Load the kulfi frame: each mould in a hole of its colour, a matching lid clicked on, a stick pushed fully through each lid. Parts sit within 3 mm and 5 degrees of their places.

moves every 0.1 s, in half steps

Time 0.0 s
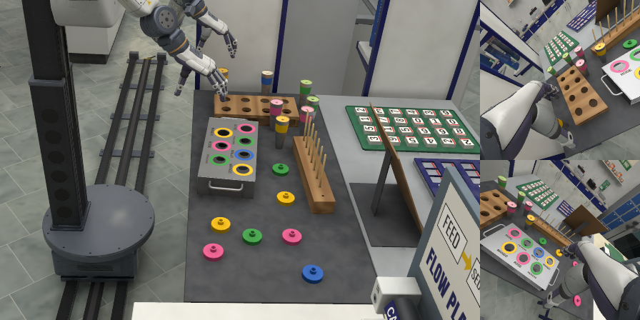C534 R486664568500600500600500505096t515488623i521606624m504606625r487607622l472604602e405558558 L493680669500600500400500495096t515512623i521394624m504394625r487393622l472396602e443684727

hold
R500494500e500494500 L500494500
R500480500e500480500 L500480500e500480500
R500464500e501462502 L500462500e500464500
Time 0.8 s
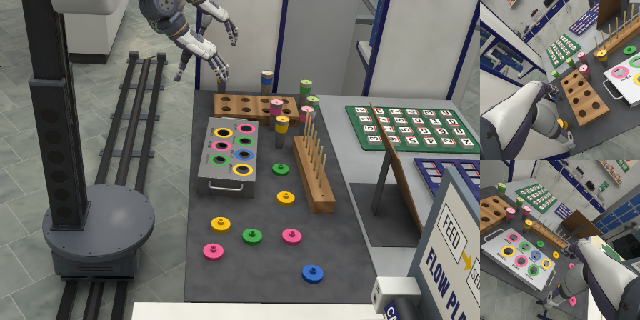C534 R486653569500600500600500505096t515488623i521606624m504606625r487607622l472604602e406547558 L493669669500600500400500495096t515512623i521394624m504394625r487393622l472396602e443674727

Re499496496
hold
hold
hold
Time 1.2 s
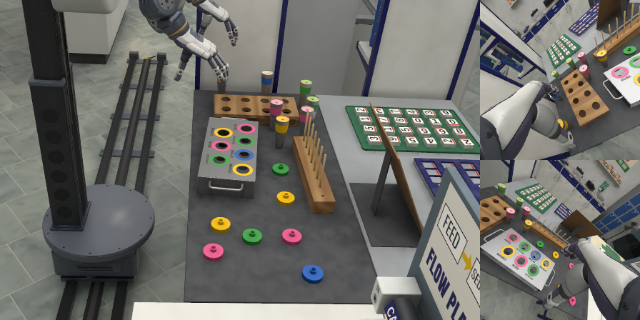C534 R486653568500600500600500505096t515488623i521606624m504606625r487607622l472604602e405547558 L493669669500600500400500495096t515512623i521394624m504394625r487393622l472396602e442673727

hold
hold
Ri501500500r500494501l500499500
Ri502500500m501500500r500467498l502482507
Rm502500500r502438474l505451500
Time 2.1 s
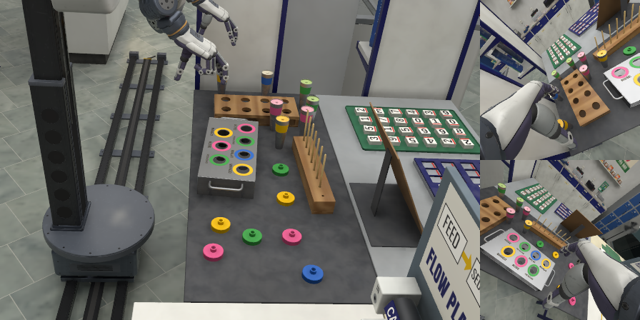C534 R486653568500600500600500505096t515488623i524605624m506606625r490540572l478538567e405547558 L493669669500600500400500495096t515512623i521394624m504394625r487393622l472396602e442673727

Rl501500496
Rr500500496l501501496 B500498504
Rr500501496l500501497 B500491516
Rl500501498 B500481534
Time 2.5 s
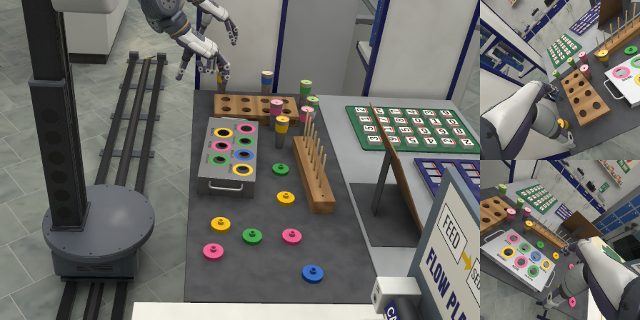C534 R488653569500600500600500507096t515488623i524605624m506606625r490540567l479539560e408547557 L493669670500600500400500493096t515512623i521394624m504394625r487393622l472396602e442673727

Rr500500499 B499472550
B498467560
B497466562
B496471554
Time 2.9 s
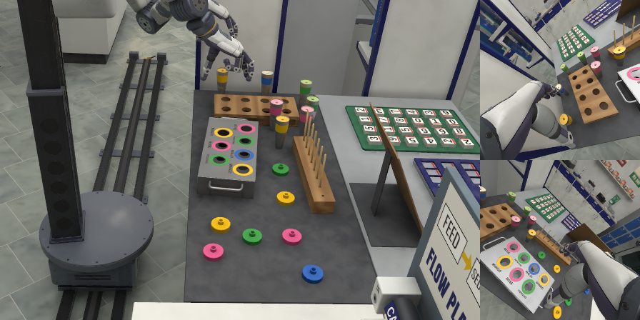C534 R505654575500600500597500523096t515488623i524605624m506606625r490540567l479539560e427547550 L493669675500600500403500477096t515512623i521394624m504394625r487393622l472396602e433673723

B496478542
L497498505 B498488523
hold
hold
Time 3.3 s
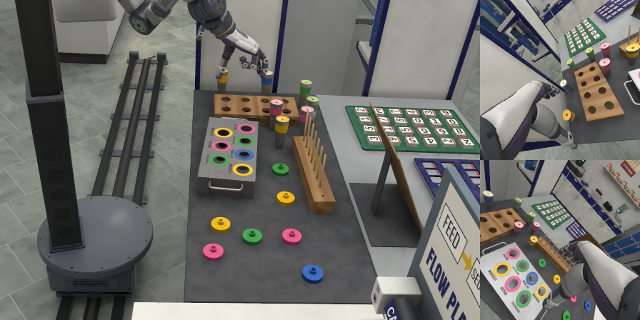C534 R512653579500600500595500531096t515488623i524605624m506606625r490540566l479539560e437547548 L492669678500600500405500469096t515512623i521394624m504394625r487393622l472396602e428673721

hold
hold
hold
hold
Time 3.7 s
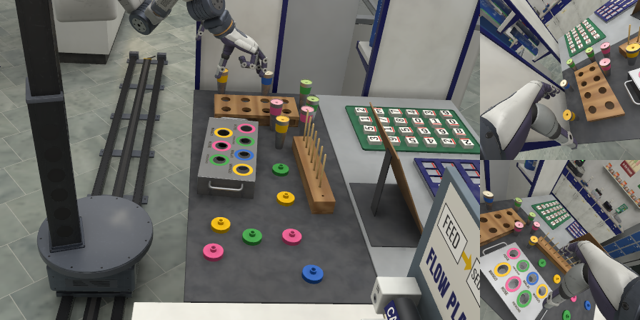C534 R512653579500600500595500531096t515488623i524605624m506606625r490540566l479539560e437547548 L492669678500600500405500469096t515512623i521394624m504394625r487393622l472396602e429673721

Rt500511501i500485501m500488500 L502502501501504498500e502498512
L501504504503508495500e502496529
Rt500513501i500487500m500488500 L502508508505514490500e502494547
Rt500512500i500490500m500488500 L503512510509518487500e493496552
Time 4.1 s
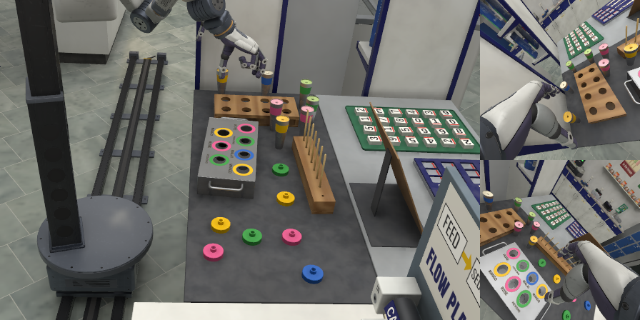C534 R512653579500600500595500531079t515499624i524590625m506595625r490540566l479539560e437547548 L493669679504600502404504474096t515512623i521394624m504394625r487393622l472396602e429672726

Rt500512500i500495500m500488500 L499516509510524484500
Rt500505500i500495500m500494500 L494518508510528484500
Rt500505500i500497500m500495500 L488520510510532484500
Rt500505500i500497500r500500499l500500499 L481522512510532486500
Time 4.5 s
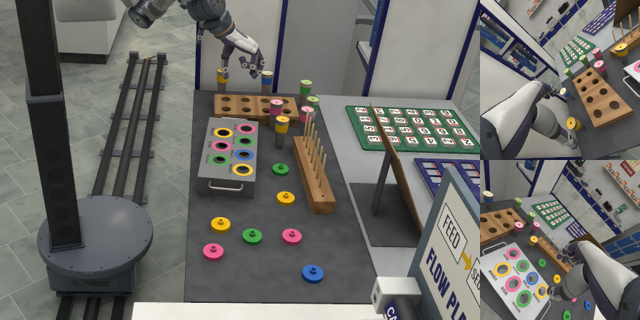C534 R512653579500600500595500531061t515508624i524584625m506585625r490540566l479539560e437547548 L492673680515599507401515493096t515512623i521394624m504394625r487393622l472396602e424673736

Rt501519498i499491499m500491498r500500497l500500498 L469524514511532488500e448510556
Rt500507500i500496500m500496500r500500499l500500499 L457524515510534491500e440510558
Rt500497500i500501500m500501500r500500501l500500501 L437524521508534491500e430504572
L425520527506532494500
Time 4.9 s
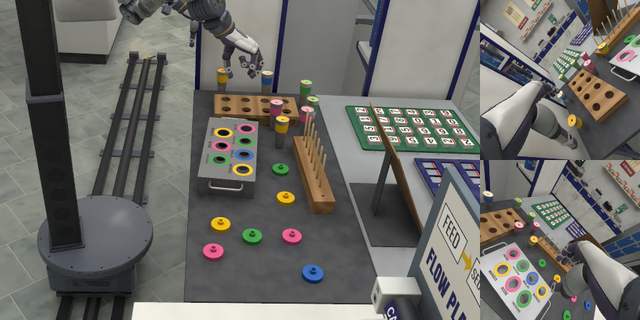C534 R512653579500600500595500531046t515518624i523579625m506579625r490540565l478539559e437547548 L485677684524597510404522517096t515512623i521394624m504394625r487393622l472396602e413674748

L418512533503526497500
L424502534502518499500
L441496526502510499500
L461492516501506502500
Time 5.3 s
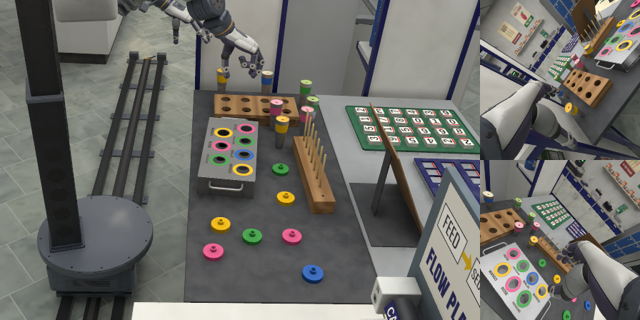C534 R512653579500600500595500531055t515512624i524582625m506582625r490540566l478539560e437547548 L470678690528596508408524530096t515512623i521394624m504394625r487393622l472396602e400671762

L481494508
L495498504
hold
hold
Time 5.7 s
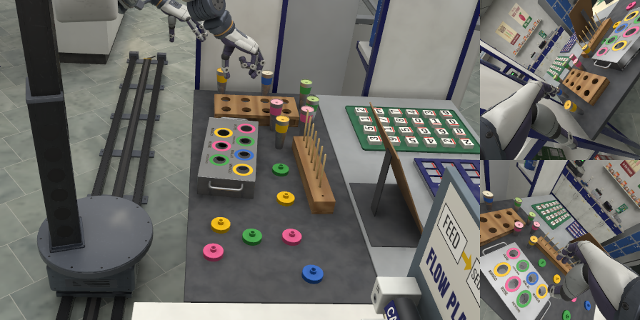C534 R512653579500600500595500531055t515512624i524582625m506582625r490540566l478539560e437547548 L467678691527596508408523531096t515512623i521394624m504394625r487393622l472396602e398671763

hold
hold
R502502499
R504504501
R509508501
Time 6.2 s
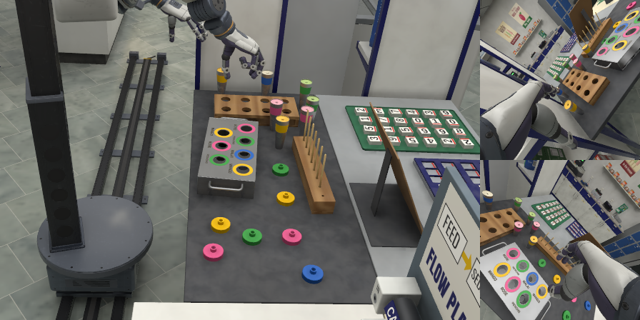C534 R513654579500600500595500531055t515512624i524582625m506582625r490540566l478539560e437547547 L467678691527596508408523531096t515512623i521394624m504394625r487393622l472396602e398671763

R513510502498498499500e499536469
R518514503497498497500e498550459
R522514504e499558456
R526516504499500496500e504564459
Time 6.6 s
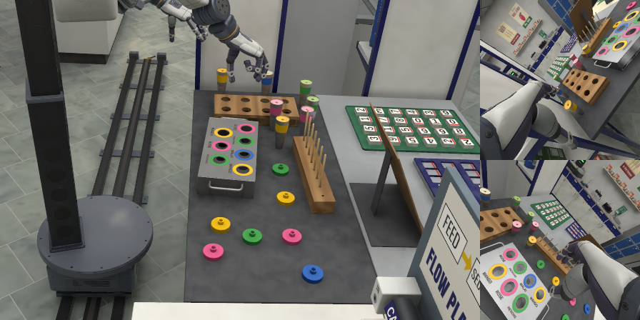C534 R516656580502600499595499532055t515512624i524582625m506582625r490540566l478539560e437556541 L467678691527596508408523531096t515512623i521394624m504394625r487393622l472396602e398671763

R532516509498500494500e506576456
R535518512496500495500e510586457
R540518515496500493500e512600459
R543516518498502492500e517606466
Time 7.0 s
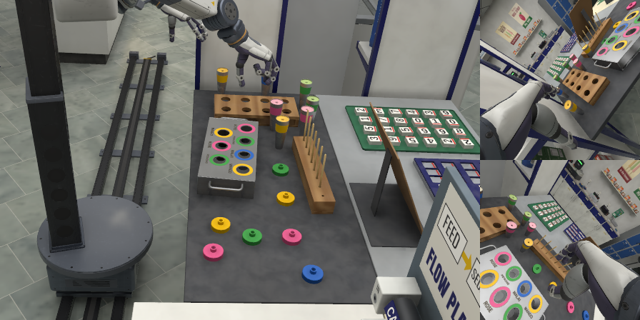C534 R524660582506600497595496532055t515512624i524582625m506582625r490540566l478539560e439572532 L468678691527596508408523531096t515512623i521394624m504394625r487393622l472396602e398671763

R548514521498504492500e521614473
R549510525498506492500e529616485
R551508528498508494500e531620493
R550506533498508494500
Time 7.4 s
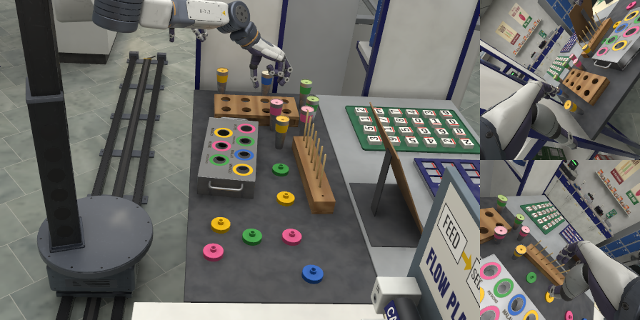C534 R534662587510599495596492528055t515512624i524582625m506582625r490540566l478539560e444595529 L467678691527596508408523531096t515512623i521394624m504394625r487393622l472396602e398671763

R548504535498510494500
R545502538501512496500
R542500542501512498500e545612538
R538498543502512499500e546604547
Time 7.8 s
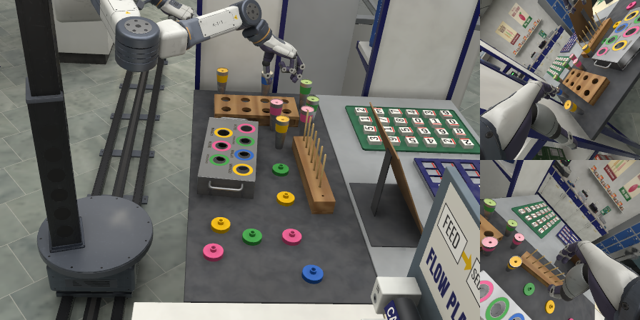C534 R543662595511599495597490520055t515512624i524582625m506582625r490540566l478539560e452618533 L467678691527596508408523531096t515512623i521394624m504394625r487393622l472396602e398671763

R532496544502512501500e545594553
R527494546503512503500e545584559
R522494545504510505500e543576564
R516494545504510507500e539566566
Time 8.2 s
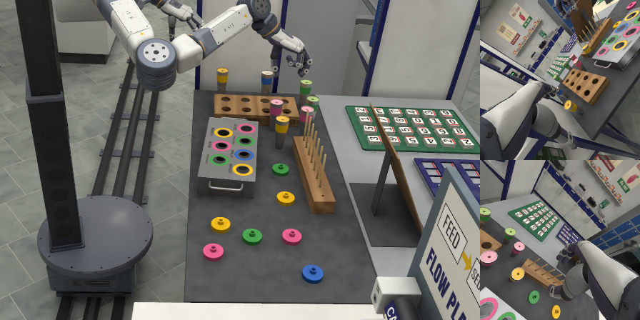C534 R548661604508600497599492512055t515512624i524582625m506582625r490540566l478539560e461635545 L468678691527596508408523531096t515512623i521394624m504394625r487393622l472396602e398671763

R512494545504508507500e536556564
R508494541502508508500e533546561
R505494538502506508500e530538556
R504494532502506506500e523530549
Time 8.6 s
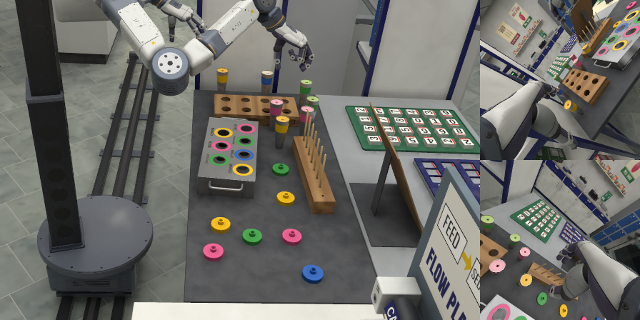C534 R549660612502600499600498507055t515512624i524582625m506582625r490540566l478539560e468645557 L468678691527596508408523531096t515512623i521394624m504394625r487393622l472396602e398671763

R502496527502504506500e518522538
R500496519e513514529
R500498513501502504500e508510519
hold
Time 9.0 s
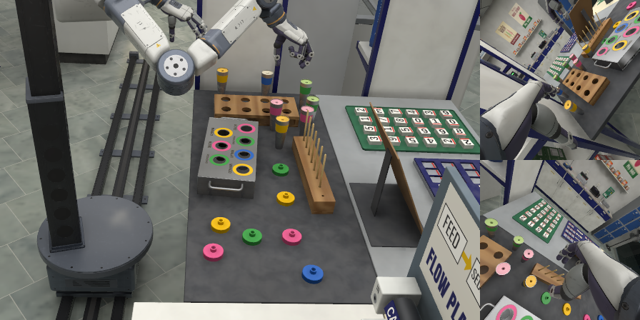C534 R549659616500600500600500505055t515512624i524582625m506582625r490540566l478539560e471649563 L468678691527596508408523531096t515512623i521394624m504394625r487393622l472396602e398671763

R501500502
hold
hold
R500490506
R498488513500496500500
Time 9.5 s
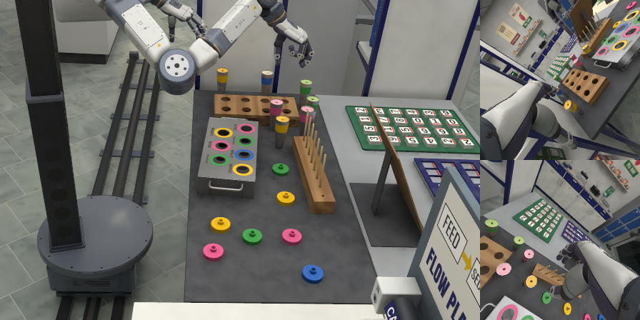C534 R549658616500600500600500505055t515512624i524582625m506582625r490540566l478539560e471649564 L468678691527596508408523531096t515512623i521394624m504394625r487393622l472396602e398671763

R497518530500488500500
R494560548500482500500
R493590559500478500500
R493600561502476499500
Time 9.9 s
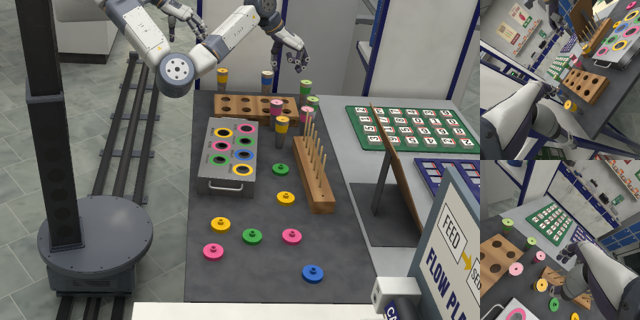C534 R548670626500600500598500518055t515512624i524582625m506582625r490540566l478539560e470653567 L467678691527596508408523531096t515512623i521394624m504394625r487393622l472396602e398671763

R493602561502476499500
R492604563500478500500
R492600563499478498500
R493594559501480498500
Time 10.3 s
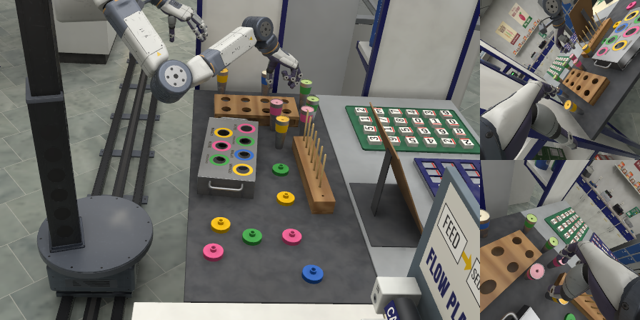C534 R547690638500600500594500533055t515512624i524582625m506582625r490540566l478539560e467660572 L468678691527596508408523531096t515512623i521394624m504394625r487393622l472396602e398671763

R494574544502484499500
R496550528500488500500
R500522515
hold
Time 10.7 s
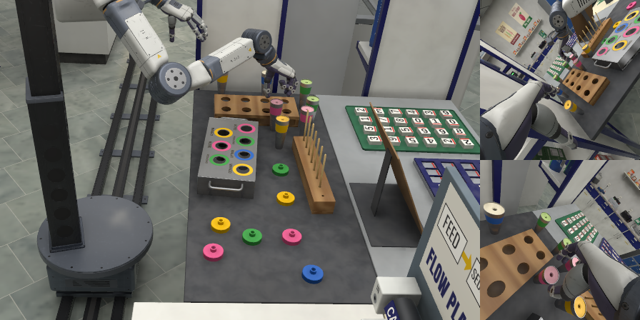C534 R546699643500600500592500539055t515512624i524582625m506582625r490540566l478539560e465663576 L468678691527596508408523531096t515512623i521394624m504394625r487393622l472396602e398671763

hold
hold
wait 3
R500512500
R500524500
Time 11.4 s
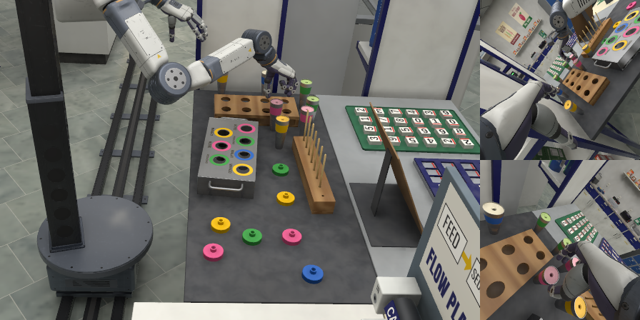C534 R546700643500600500592500539055t515512624i524582625m506582625r490540566l478539560e465663576 L467678691527596508408523531096t515512623i521394624m504394625r487393622l472396602e398671763

R500538500
R499542498
R499540498
R499532498
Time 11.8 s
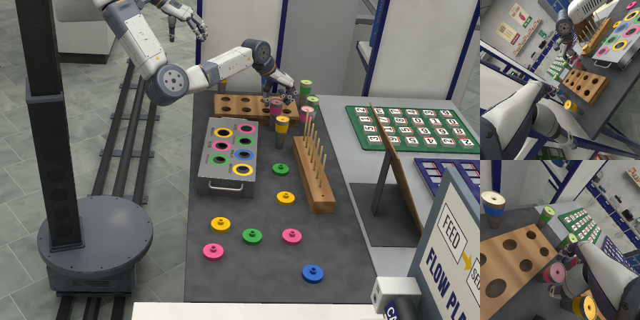C534 R546708643500600500592500539055t515512624i524582625m506582625r490540566l478539560e464665577 L468678691527596508408523531096t515512623i521394624m504394625r487393622l472396602e398671763

R500518500
hold
hold
Rt500506500i500494500m500494500
Rt500512500i500488500m500488500
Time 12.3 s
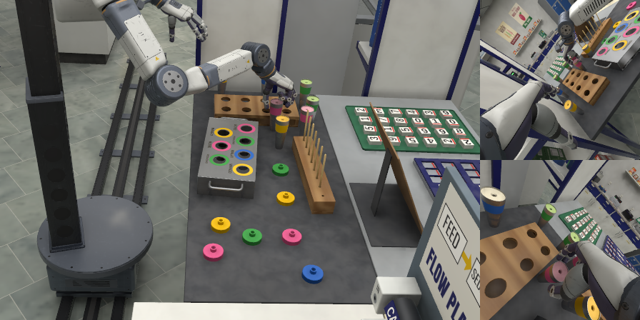C534 R546710643500600500592500539054t515512624i524581625m506581625r490540566l478539560e463666577 L468678691527596508408523531096t515512623i521394624m504394625r487393622l472396602e398671763

Rt500512500i500488500m500488500
Rt500504500i500499500m500499500r500500499l501500499
Rt501512498i499496499m500496499r500500497l501500498
Rt502523494i499491498m500492497l501500497
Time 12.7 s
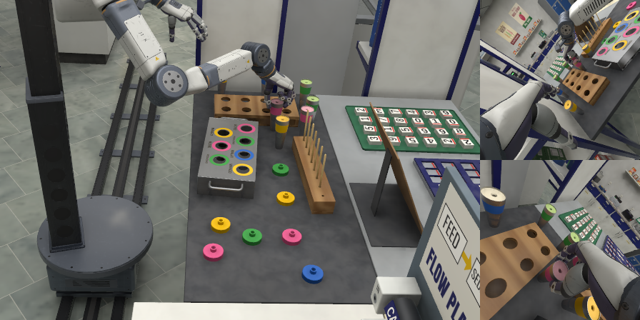C534 R546710643500600500592500539038t515521624i524574625m506574625r490540566l479539559e463666577 L468678691527596508408523531096t515512623i521394624m504394625r487393622l472396602e398671763

R502498499t502527492i499486497m500487496r500500497
R502484499t502524493i499486497r500500497l501500497
R500466500t502526492i498483496m500485495r500500497
R500442500r500500497l500500498
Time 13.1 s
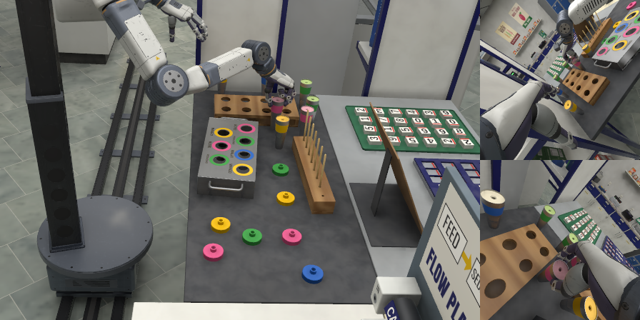C534 R547707643500600500592500539034t515524624i524573625m506572625r490540562l479539556e464665577 L468678691526596508408523531096t515512623i521394624m504394625r487393622l472396602e398671763

R499422498r500500497l500500498
R495410491
R484414482m499487496r500501497l500501498
R469430461500498500500
